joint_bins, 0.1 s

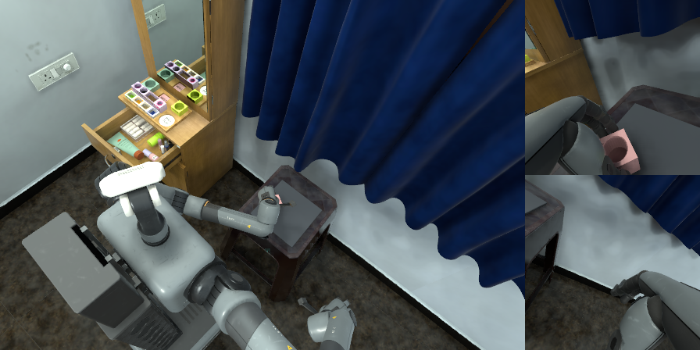R joints 38 127 -83 125 -139 12 -106, 338 -469 132, 0 0 -100, 97 -25 0, 96, tips 17 -13 122, 29 106 123, 6 107 125, -18 107 121. L joints 27 -1 -56 84 -21 -103 128, 535 -42 99, 34 -17 -93, -44 -90 0, 52, tips 17 -12 124, 27 -80 125, 6 -80 125, -13 -40 67. Torso joints 412. Base. Camera -47 -330 1365, 43 28 -86, 68 -72 11

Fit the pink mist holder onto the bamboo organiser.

128 128 128 128 128 128 128 255 128 128 128 128 128 128 128 128 128 128 128 128 128 128 128 128 128 128 128 117 128 127 128 128 129 128 128 129 128 128 128 128 128 128 128 128
